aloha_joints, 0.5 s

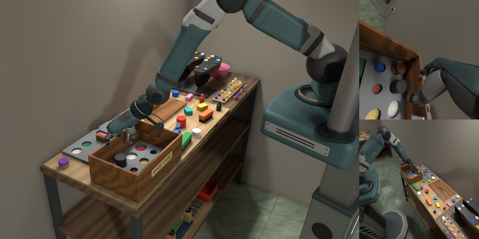R joints -40 53 101 -16 -28, 533 390 126, 29 -13 -95, 48 88 3, 36, tips 15 12 125, 15 81 126, 6 44 70. Torso joints 770. Base. Camera -247 961 774, 58 -65 -50, -73 -69 4
[-0.692, 0.926, 1.759, -0.280, -0.485, 0.37, 0.015, 0.012, 0.125, 0.015, 0.081, 0.126, 0.006, 0.044, 0.070, 0.770, 0.000, 0.000, 0.000]

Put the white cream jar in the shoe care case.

[-0.527, 0.860, 1.714, -0.171, -0.513, 0.37, 0.015, 0.012, 0.125, 0.015, 0.081, 0.126, 0.006, 0.044, 0.074, 0.770, 0.000, 0.000, 0.000]
